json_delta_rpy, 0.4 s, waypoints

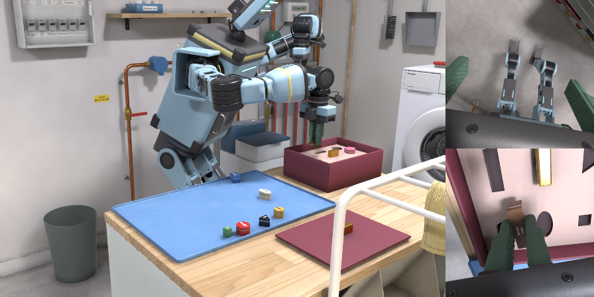R 508 -312 124, 0 0 -100, 90 -45 0, 14. L 342 129 271, 0 0 -100, 0 -100 0, 110. Base. Camera 792 -1782 535, -37 88 -29, 92 39 0

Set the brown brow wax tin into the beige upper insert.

{"right": {"position": {"x": 7.5, "y": 56.7, "z": -19.7}, "rotation": {"roll": 0.5, "pitch": -0.2, "yaw": -5.7}, "grip": 0.08}, "left": {"position": {"x": -0.1, "y": 0.0, "z": -0.4}}}
